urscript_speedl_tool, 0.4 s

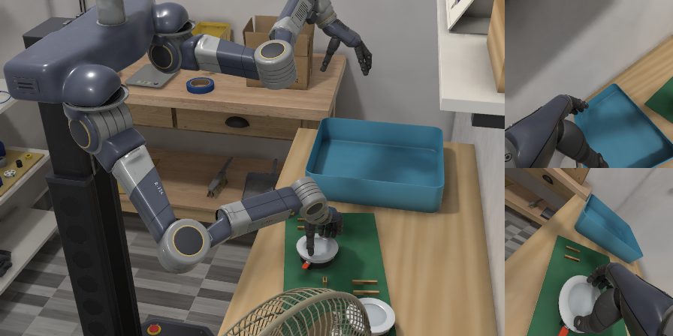R 139 955 1194, 0 100 -1, 46 1 89, 66, tips 15 7 125, 21 87 125, 4 87 125, -13 88 122, -27 89 109. L 241 657 1580, 0 100 0, -97 0 23, 96, tips 15 12 123, 21 -106 124, 4 -106 125, -13 -107 122, -28 -104 102. Base. Camera 1839, -1 52 85, 100 2 0

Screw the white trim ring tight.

speedl(in_tool([-0.001, 0.001, 0.008, 0.01, 0.00, 0.66]), a=5) # right
rq_move(80) # right
set_thumb([0.000, 0.000, 0.000]) # right
set_index([0.000, 0.000, 0.000]) # right
set_middle([0.000, 0.000, 0.000]) # right
set_ring([0.000, 0.000, 0.000]) # right
set_little([0.000, 0.000, 0.000]) # right
speedl(in_tool([0.000, 0.000, 0.000, 0.00, 0.00, 0.00]), a=5) # left
rq_move(0) # left
set_thumb([0.000, 0.000, 0.000]) # left
set_index([0.000, 0.000, 0.000]) # left
set_middle([0.000, 0.000, 0.000]) # left
set_ring([0.000, 0.000, 0.000]) # left
set_little([0.000, 0.000, 0.000]) # left
set_base([0.000, 0.000, 0.000])
